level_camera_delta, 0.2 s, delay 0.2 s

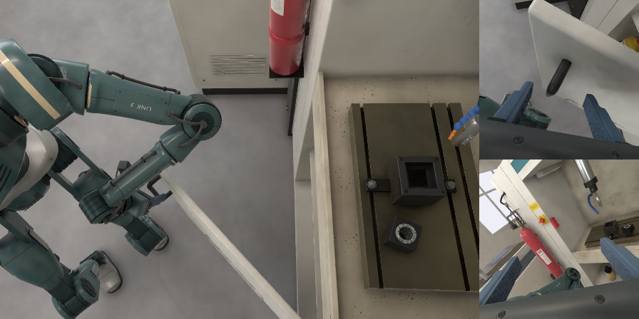R -352 352 114, 84 7 54, 49 32 -81, 110. L -308 955 325, 28 85 45, 85 -1 -52, 71. Camera 1669, -6 92 39, 100 7 0

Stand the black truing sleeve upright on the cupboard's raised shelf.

R500500500 L544430444488526510500
